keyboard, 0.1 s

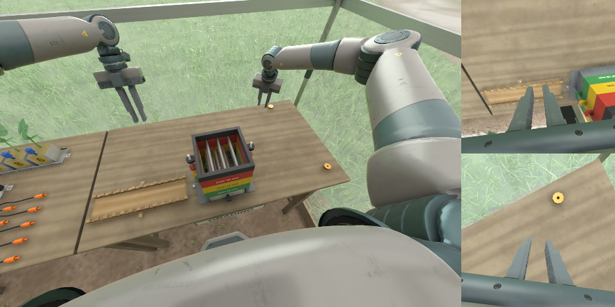R 177 540 703, 4 98 21, 93 4 -36, 28. L -345 406 442, 9 94 -33, 97 0 25, 19. Base. Camera 657, 0 82 57, 100 0 0

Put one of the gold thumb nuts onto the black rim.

R> d13 f10 w17 i1 q3 l1
